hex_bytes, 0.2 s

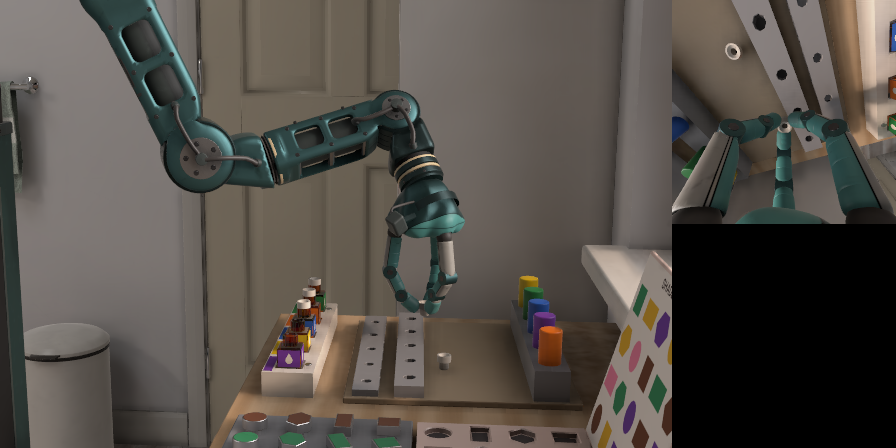R 117 354 1284, 1 100 0, -53 0 85, 11, tips 0 -13 152, 13 7 152, -13 7 153. Base. Camera 422, 0 19 98, 100 0 0

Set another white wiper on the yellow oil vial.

A3686578B80E8177D6FF6800800800800800800800800800800800800
